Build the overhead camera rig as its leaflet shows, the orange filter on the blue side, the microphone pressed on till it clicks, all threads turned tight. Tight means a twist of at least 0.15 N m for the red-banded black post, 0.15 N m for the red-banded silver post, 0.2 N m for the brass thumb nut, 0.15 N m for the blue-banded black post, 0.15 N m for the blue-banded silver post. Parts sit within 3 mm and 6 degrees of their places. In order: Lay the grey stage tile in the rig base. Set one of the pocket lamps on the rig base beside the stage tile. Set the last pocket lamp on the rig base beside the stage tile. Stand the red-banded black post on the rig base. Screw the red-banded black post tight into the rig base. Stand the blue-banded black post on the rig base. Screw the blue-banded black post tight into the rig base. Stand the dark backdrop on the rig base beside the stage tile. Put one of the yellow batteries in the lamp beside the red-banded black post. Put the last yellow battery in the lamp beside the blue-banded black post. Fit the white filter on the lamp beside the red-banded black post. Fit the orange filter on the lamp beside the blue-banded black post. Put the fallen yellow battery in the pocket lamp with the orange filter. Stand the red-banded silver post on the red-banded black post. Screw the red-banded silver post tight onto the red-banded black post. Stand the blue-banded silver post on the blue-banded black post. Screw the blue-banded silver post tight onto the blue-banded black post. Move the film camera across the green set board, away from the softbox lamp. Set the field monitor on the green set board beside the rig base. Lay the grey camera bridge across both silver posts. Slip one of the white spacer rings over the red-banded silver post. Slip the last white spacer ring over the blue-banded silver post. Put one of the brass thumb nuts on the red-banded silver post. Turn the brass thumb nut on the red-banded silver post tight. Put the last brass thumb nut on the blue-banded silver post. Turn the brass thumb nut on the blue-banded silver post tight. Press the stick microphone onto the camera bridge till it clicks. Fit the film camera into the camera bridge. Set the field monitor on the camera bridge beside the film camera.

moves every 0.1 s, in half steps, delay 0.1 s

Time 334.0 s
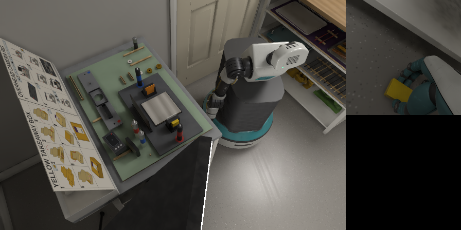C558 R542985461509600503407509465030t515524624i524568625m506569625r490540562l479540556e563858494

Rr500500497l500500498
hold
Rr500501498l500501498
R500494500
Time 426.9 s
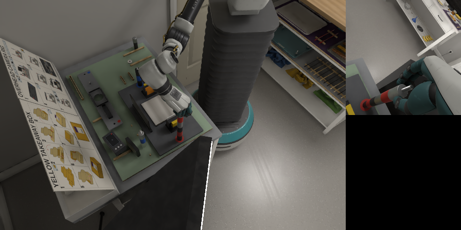C558 R502722386500600500590500456018t515529624i523563625m506562624r490540561l479539555e498702465

R503498502502586501500r500501497l500501498
R503498502499610502500
R503498502499620502500
R504498501500620500500r499501499l500501499
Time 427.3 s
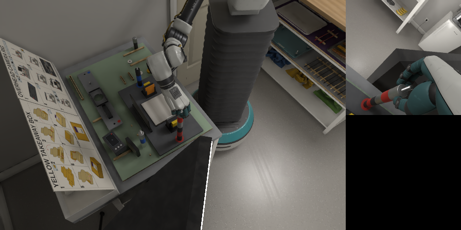C558 R501722386500600500556500417018t515529624i523563625m506562625r490541557l479540553e497710473

R503498500500616500500
R503498500500614500500
R503498500502616501500i500496499r500501499l500501499
R503498500502616501500
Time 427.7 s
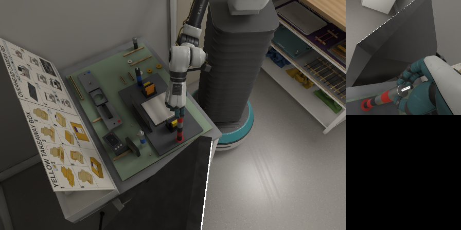C558 R501722386501600500480500402018t515529624i523563625m506562625r490542557l478541552e514719474

R503498500503620502500
R503498500503616502500
R503496500503604502500
R503496500500572503500t502508498i499498499m500497499
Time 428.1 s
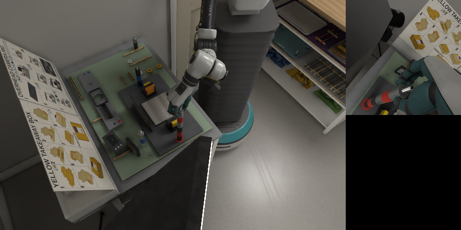C558 R501722386501600500416501446018t514529624i524563625m506562625r490543556l478542551e533716466

R502496501500508503500t501502500i500499500m500499500
R502496501502448501500t501498500i500502500m500501500
R502498501500406500500t501497500i500504500m500504500
R503498502500388500500t500497500i500504500
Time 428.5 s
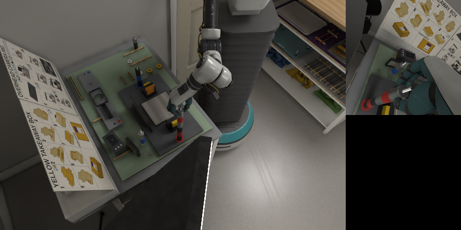C558 R501722386500600500409500459021t514528625i524563625m506563625r490543556l478542551e535715464

R502496504500382500500i500502500
R502494504500382500500r500500501l500500501
R502496504500384500500i500501500m500501500r500500503l501498503
R503496502500386500500t501500500r500499504l501497504
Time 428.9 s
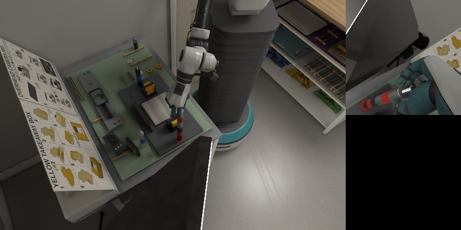C558 R501722386500600500464500407027t514525625i524567625m506567625r490543556l478542551e519720472

R503496502500384500500r500498506l500499503
R503496502498382499500r500500504l500500502
R500496503500378497500m500501501r500501504l500500502
R500494503500380497500t500506500i500497501m500496501r500499504l501499504
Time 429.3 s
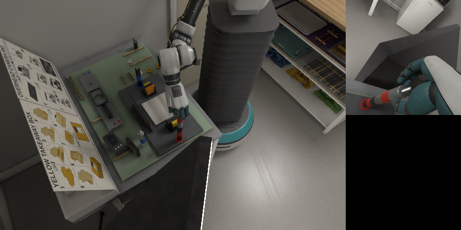C558 R502722386499600500541501409028t515525625i524568625m506568625r490541562l478540555e500713475

R502494501500406497500l501499504
R503496502498438499500i500495500m500495500
R505496504500482500500t500504499i500499499m500499499
R502496504500520500500t500503499i500498499m500499499
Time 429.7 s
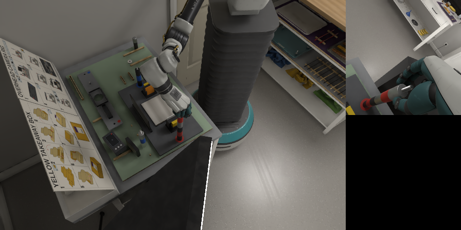C558 R501722386500600500588500453021t515528625i524564626m506564626r490540566l479539560e498703466

R502498504500564500500t500504499i500498500
R502498504500598500500t500506499i500499500m500498500
R503498502500616500500t502510498i499497499m500496499r500500498l500500498
R504496501500622500500t503514496i499494498m499493497r500500497
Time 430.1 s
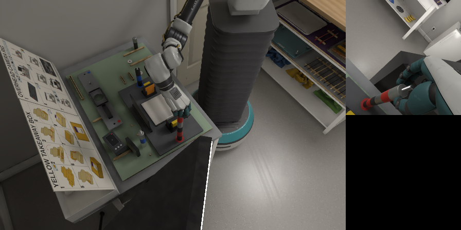C558 R501722386500600500566500425020t514529625i524564625m506563625r490540566l479539560e496708472

R506496499500620500500t503512497m499494498r500500497l501500497
R504496501500616500500t503510497i499495499m500495498r500500497
R504496501500614500500i499496499r500500497l501501497
R503496500502614501500t503509498m500496499r500500497
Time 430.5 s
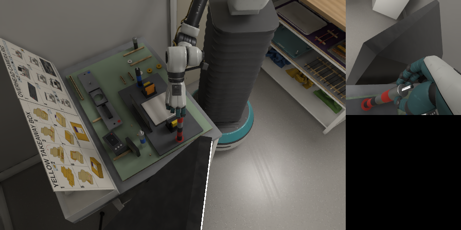C558 R501722386501600500491500400018t514530624i524563625m506562625r490540563l479539557e510719475

R503496500502618501500r500500497l500500498
R504496501503620502500t503510498r500501497l500500498
R504496501502612504500l500500498
R504496501502596504500t503509498i500497499m500497499
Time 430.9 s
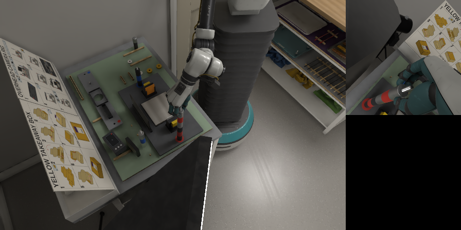C558 R501722386501600500422501437018t514529625i523563625m506562625r490540559l479540554e531718467

R503496500500548503500t502504499i500499499m500498499
R503496500500484500500t500499500i499500500m500500499r500499501l500500501
R502496501500428500500t500497500i500502500m500502500
R502496501500396500500t500496500i500504500m500504500
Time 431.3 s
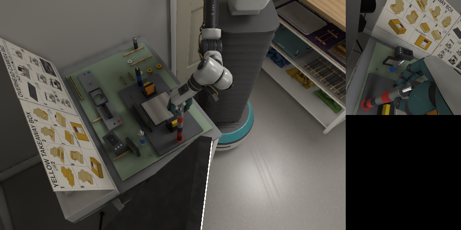C558 R502722386500600500406500467020t513528625i523564625m506563625r490540558l479540553e536714463

R503496502500384500500
R502496504500382500500t500498500m500503500r500500501l500500501
R502496504500384500500t501500500m500502500r500500502l500500502
R503496502500388500500r500499503
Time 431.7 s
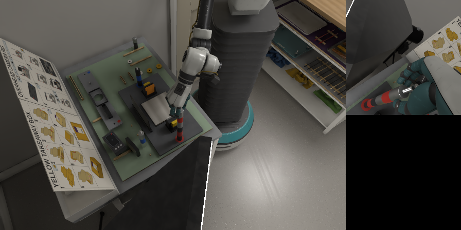C558 R502722386500600500454500411027t513525625i523567625m506567625r490540559l479540554e522720472

R503496502500386500500r500500502l500500502
R503496502500384500500r500500502
R502494501500380497500i500501501r500500502l500500502
R502494501500380497500t501500500r500500502
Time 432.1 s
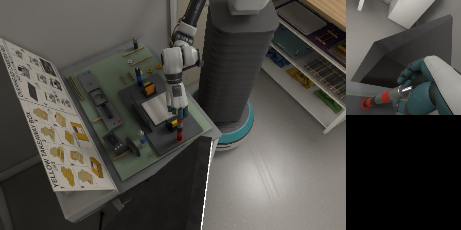C558 R502722386499600500530501405028t514525625i523568625m506568625r491539562l478540556e502715475

R500494503500390497500t501506500i500496500m500495500r500501503l501500503
R502494501500418497500i500494500
R503494502500450497500t500502500i500497500m500498500
R503494502498478499500t500504498i500499499m500500499
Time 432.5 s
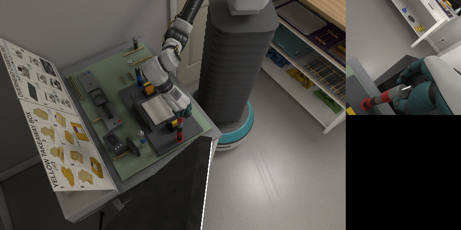C558 R501722386500600500586500449021t515528625i524565626m506564625r491540565l479539559e497703466

R502496504t500510497i500497499m500498499r499500497l500500498
Rt500514496i499495498m500496498
Rt500511497i499496499m500497499r500500497l501500497
Ri499495499m500496499r500500497
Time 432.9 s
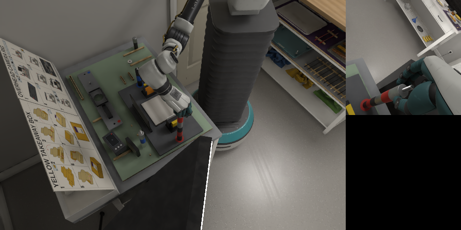C558 R501722386501600500591499458019t516530624i524563625m506564624r490540564l479540558e498702465

R504496501502512501500l501500498
R504496501502530501500r500500497l500500498
R503496502500564500500t501512497l500500498
R502496501499596502500t501513497r500501497l500500498
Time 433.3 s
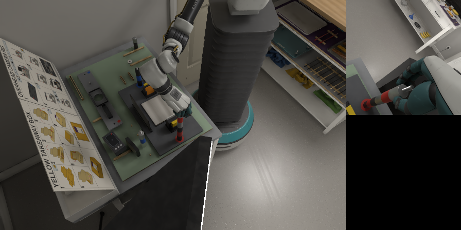C558 R502722386500600500587500450018t515529624i523562625m506563624r490540561l479540555e498703466

R503496502499614502500l500501498
R504496501500620500500r500501498l500501498
R503496500500618500500
R503498500500614500500
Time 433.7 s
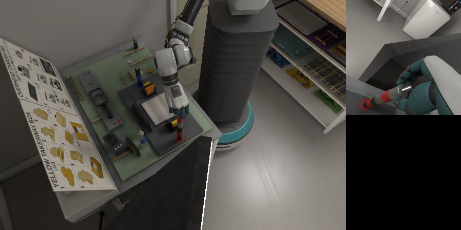C558 R502722386500600500532500405018t515530624i523563625m506563625r490541558l479541552e501714476

R503498500502614501500t503512496m500496498r499501499l500501499
R503496500502614501500
R502496501502618501500
R502496501502620501500r500502499
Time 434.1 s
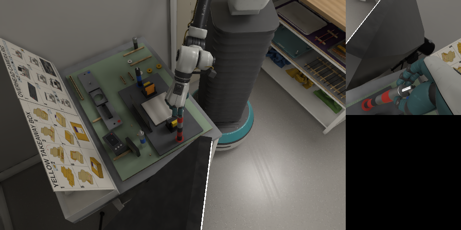C558 R502722386501600500455500410018t515530624i523563625m506563624r490542557l478542551e521720472

R502496501503612502500
R503496500503598502500
Rt501506498i500498499m500498499r500499500
R502496501502490501500t501500500i500500501m500499500
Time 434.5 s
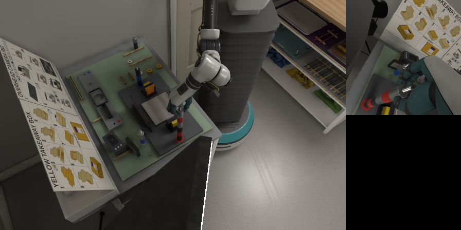C558 R502722386500600500406500465018t515530624i523563625m506563624r490543556l478542551e535714463

R502496504500432500500t501498500i500502500m500502500
R502496504500398500500t501497500i500504500m500503500
R502496504500386500500m500503500
R502496501502382501500i500502500m500501500
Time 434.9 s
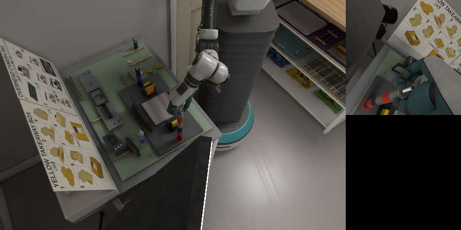C558 R502722386500600500421500439023t516527624i523565625m506565624r490542556l478542551e532718467

R502496501500384500500i500502500m500501500r500499502l500499502
R503496502500386500500r500498506l500499503
R503496502501386498500
R503498502501384498500
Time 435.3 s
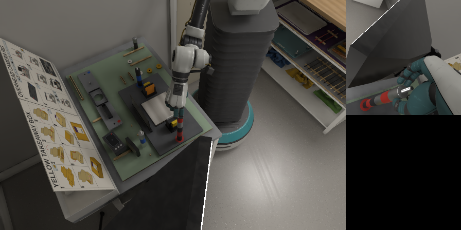C558 R501722386499600500489500401027t516526624i524568625m506567624r490541559l478541553e512719475

R503496502500382497500m500501501r500500503l500500502
R502496504500380497500r500501503l501498503
R500494503500388497500t499504501i500495500m500496501r500500504l501498505
R502496501500416497500m500495500l501499504
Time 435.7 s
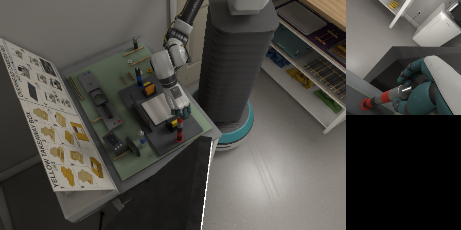C558 R502722386499600500564501424027t516526624i524568625m506568625r490540564l478540556e497709472

R503496502500452497500t500504500
R503496502500494500500t500503499i500499500m500499499
R502496504500532500500t501508498i500498499m500498499r500500498l500500498
R502498504502576501500t501513496i499496498m500496498r500500497l501500497
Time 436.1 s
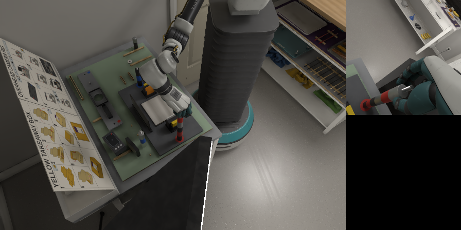C558 R502722386500600500588500453021t515528625i524564625m506563625r490540566l479539560e498703466

R502498504502606501500i499496498r500500497
R503496502500618500500t502511497i499495499m500495498r500500497l501501497
R504496501497618500500t502511497i499494499m500494498r500500497
R503496500499616502500i499493499r500500497l500500498
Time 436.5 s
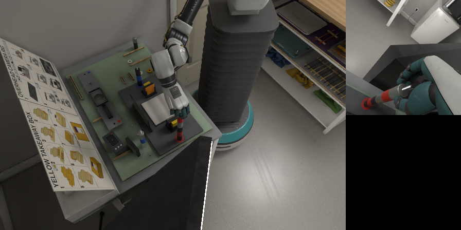C558 R501722386500600501544501410018t514530624i524564625m506563625r490540563l479539556e498712475

R503496500502614501500r500500497l500500498
R503496500502614501500i499494498l500500498
R503496500502616501500t503512497i499495498r500501497l500501498
R503496502502618501500
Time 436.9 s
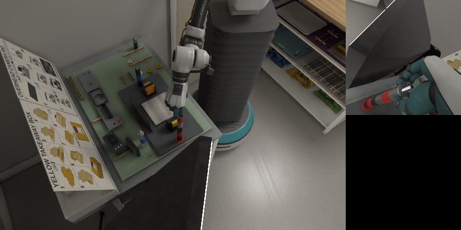C558 R501722386501600500466500406018t514529624i524562625m506563625r490540559l479540553e518720473

R502496501502618501500
R504496501502608504500t508512497r500501499l500501499
R506494499502588504500t508509498i499496499m499496499
R506494499502528501500t504503500i500499500m500499500
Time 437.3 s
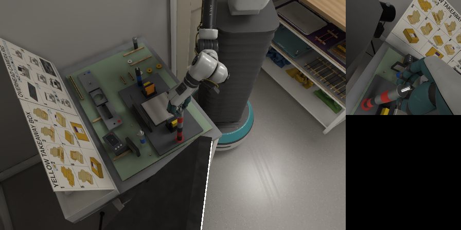C558 R501722386501600499410500457016t509530623i524562625m506561624r490541557l479541552e534716465

R503496500500466500500t501499500i500501500m500501500r500499500l500499501
R503496500500414500500t500497500i500503500m501503500
R502496501502390501500t500497500i500503500m500504500
R502496501502382501500
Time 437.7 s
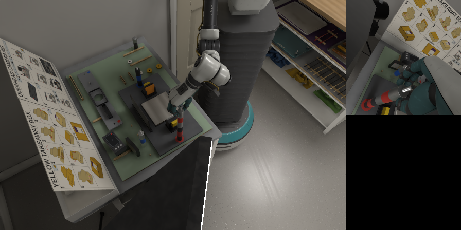C558 R501722386500600499414500448021t510528624i524564625m506564625r490541557l478540552e533717466

R502496504500382500500
R503496502500386500500t502499500m500501500r500500502l501500501
R503496502500388500500
R503496502500386500500t503499500i500501500m500501500l500500503
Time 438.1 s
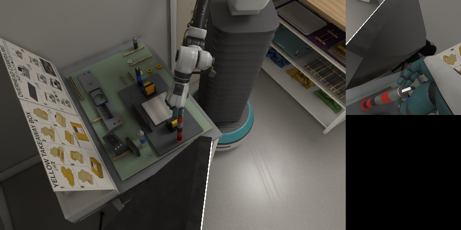C558 R501722386500600500477500403025t510526624i524566625m506566625r490540558l478540552e515719474

R502496504500382497500t503500500m500501500r500500504l500499503
R502496504500380497500i500501500
R500496503500378497500t502501500r499500506l501499505
R502494501500396497500t501504500i500496500m500496500
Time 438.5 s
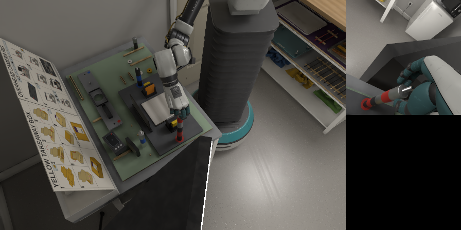C558 R502723386499600500554501416027t514525624i524567625m506567625r491540562l478539556e498711474

R503494500500428497500r500500503
R503494502500460500500t501504500i500496500m500496500
Rt501501500i500501500m500501500
R502496504t501506499i499499500m500499500r500500498l500500498
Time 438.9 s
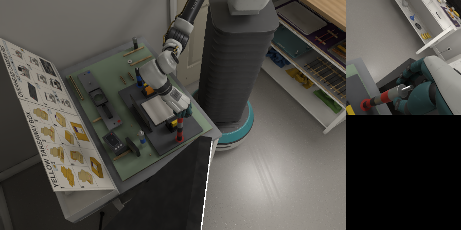C558 R502722386500600500590500456021t515528624i524564625m506564625r490540566l479539560e498702465

Rt501510497i499496498m500497498r500500497l500500497
Rt501512496i499495498m500496498r500500497l501500497
Rt501514496i499493498m500494498r500500497l501500497
Rt502524491i499488496m499490496r500500497
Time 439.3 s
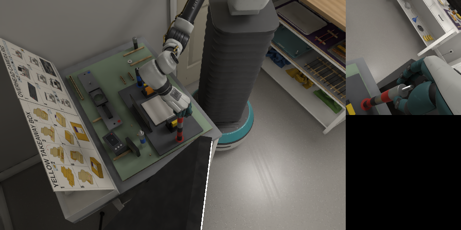C558 R501722386500600500591500457019t515530624i523564625m506563624r490540564l479539558e498702464

R503494502500504500500t503529488i498486495m499487494r500500497l500500498
R503494502500516500500t503531487i498485495m499487494r500500497l500500498
R503494502500530500500l500501498
R503494502500540500500m500487494r500501497l500501498
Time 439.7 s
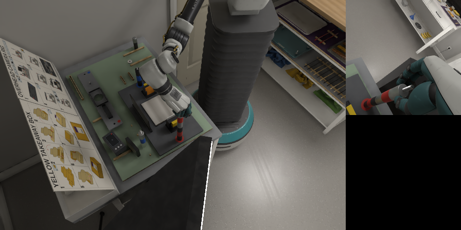C558 R501722386500600500587500451016t514531623i524562624m505562624r491540559l479539554e498702465

R503496502499542502500t506530487l500501498
R502496501497540500500m500486494
R502494501498540499500t509530487r499501499l500501499
R502494501500540500500
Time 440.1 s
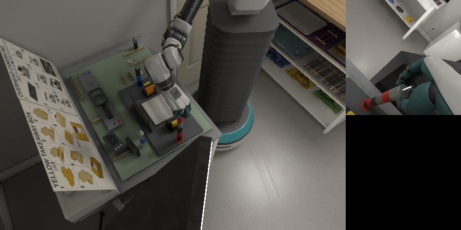C558 R502722386500600500571500429016t510531623i524561624m506563624r491541557l479540552e496707471

R503496500500542500500t511530487r499501499l500501499
R503496500499542502500
R502494501500540500500t513530487r500502499
R502494501502530501500
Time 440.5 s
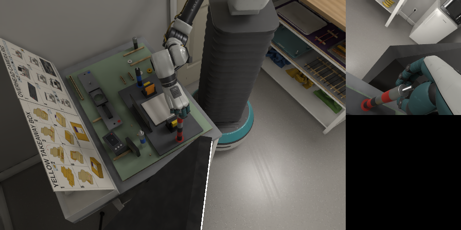C558 R502722386500600500549499413015t509532623i525560624m506563624r490542556l478542551e497711475

R501494498502520501500t515530487m499484493
R500496500499516502500
R502496501499514502500t517531487
R502496501500500500500
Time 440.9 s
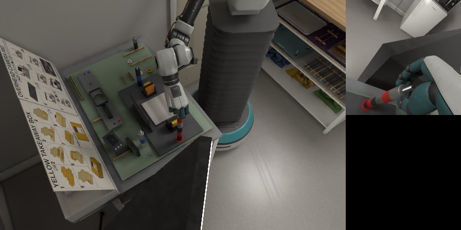C558 R502722386500600500536499407015t509532623i525560624m506563624r490543556l478542551e499713476

hold
Rt517531486i496487495
hold
hold
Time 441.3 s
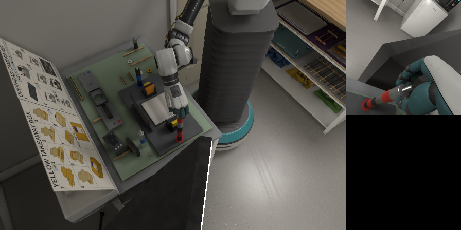C558 R502722386501600500538500407015t510531623i524561624m506563624r490543556l478542551e499713476

Rt516529488i497487495m499486494
Rt508513496i499494498m500493497
Rt500499500i500501500m500501500
Rt500498500i500503500m500503500
Rt500496500i500505500m500504500
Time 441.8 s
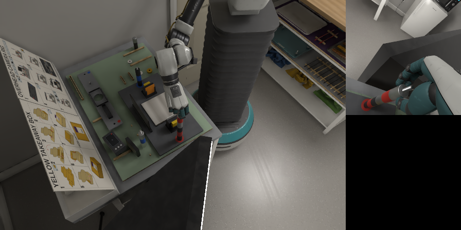C558 R502722386501600500538500407019t510529623i525562625m506564625r490543556l478542551e499713476

Rt502493500i500508500m500508500r500499502l500499501
Rt503493501i499507501m500505501r500498506l501498505
Rt503496501r500499504l500499504
Rt502500500r500497504l501498504
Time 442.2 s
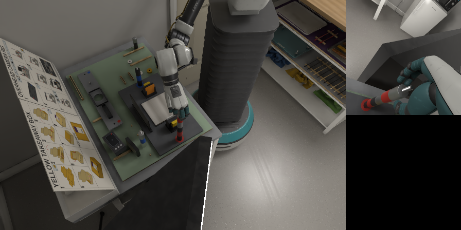C558 R501722386501600500537500407034t513522624i524570625m506571625r490542560l478540554e499713476

Rt502501500r500498504l501499504
Rl501500504
Rr500500502
Rr500500502
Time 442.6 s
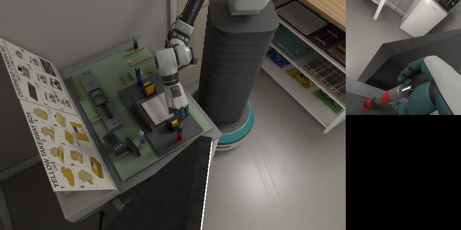C558 R502722386501600500537500407034t515522624i524571626m506571626r490540564l479539559e499713476

Rl500500501
Rr500501501
hold
R502496504
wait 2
R503496502
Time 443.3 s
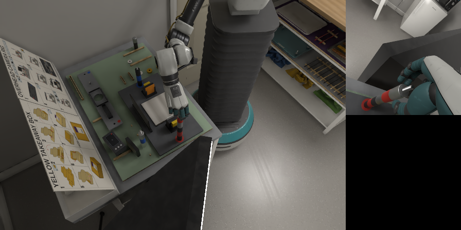C558 R502722386501600500537500407034t515522624i524571626m506571626r490540566l479539560e499713476

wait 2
R503476502
R503452502t500496500i500504500m500505500
R502424501
R494420501500502500500
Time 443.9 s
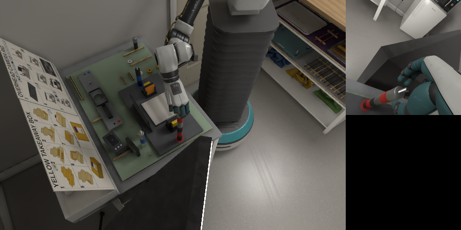C558 R502717386501600500537500407038t515521624i524573626m506573626r490540566l479539560e499712475

R465454497500512500500
R434500491500522500500i500501500
R415538487502530501500
R414546486499530502500
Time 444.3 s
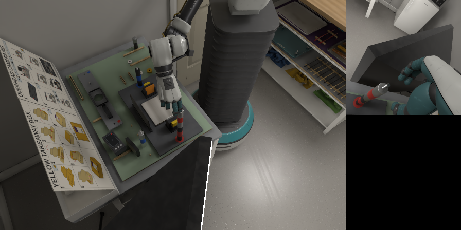C558 R493711385501600500528500404042t515519624i524575626m506576626r490540566l479539560e495707472

R415550487499530502500
R417550488499530502500
R417550488500532503500
R418552486500530503500
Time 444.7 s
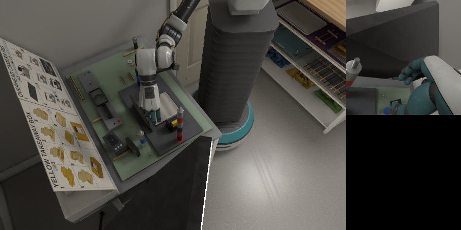C558 R475722382500600500507500400042t515518624i524576626m506576626r490540566l479539560e490706476

R427554488499528502500
R437558491499522502500
R459558495499516502500
R481548499
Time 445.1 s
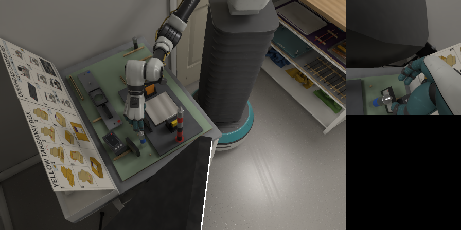C558 R460734379500600501489501401042t515518624i524576626m506576626r490540566l479539560e490705475

R497530500
hold
hold
hold
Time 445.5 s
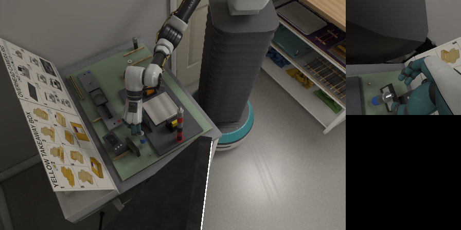C558 R459740378500600500487500401042t515518624i524576626m506576626r490540566l479539560e491706475

hold
R502516504
R502536504
R502558504
R500564503
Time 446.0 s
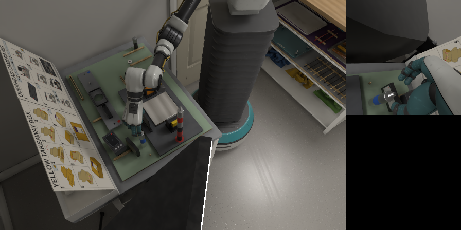C558 R459743379499600500487500401042t515518624i524576626m506576626r490540566l479539560e491707476

R502562504
R503548502
R503524502
hold
